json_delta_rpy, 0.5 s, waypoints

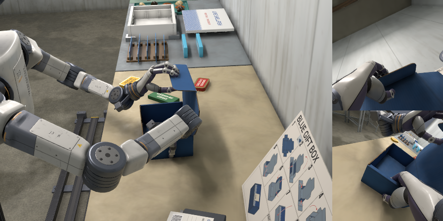R 565 -27 19, -10 5 -99, -2 100 5, 4, tips 17 39 123, 24 57 125, 4 58 124, -12 58 120, -26 57 109. L 602 97 224, 92 -38 -9, -9 1 -100, 37, tips 15 -23 124, 21 -74 125, 4 -76 125, -12 -77 120, -27 -74 109. Base. Camera 419 -1236 843, 10 87 -48, 99 -13 -4

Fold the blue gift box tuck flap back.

{"right": {"position": {"x": -0.4, "y": -0.2, "z": -1.2}, "rotation": {"roll": 0.1, "pitch": 0.2, "yaw": 0.1}, "grip": 0.00, "thumb": {"thumb_x": 2.6, "thumb_y": 22.0, "thumb_z": -9.1}, "index": {"index_x": -5.0, "index_y": -20.8, "index_z": -10.2}, "middle": {"middle_x": 0.1, "middle_y": -4.0, "middle_z": -1.5}, "ring": {"ring_x": 0.0, "ring_y": -0.3, "ring_z": -0.1}, "little": {"little_x": 0.2, "little_y": -2.0, "little_z": -1.0}}, "left": {"position": {"x": -33.5, "y": 1.2, "z": 39.8}, "rotation": {"roll": 0.0, "pitch": 0.1, "yaw": 0.1}, "grip": 0.34, "thumb": {"thumb_x": 0.3, "thumb_y": 0.3, "thumb_z": -0.2}, "index": {"index_x": 0.0, "index_y": 4.7, "index_z": -0.1}, "middle": {"middle_x": 0.0, "middle_y": 3.1, "middle_z": 0.6}, "ring": {"ring_x": -1.0, "ring_y": 5.0, "ring_z": 1.0}, "little": {"little_x": -0.1, "little_y": -0.2, "little_z": 0.1}}, "base": {"forward": 0.0, "left": 0.1, "turn_left": 0.0}}
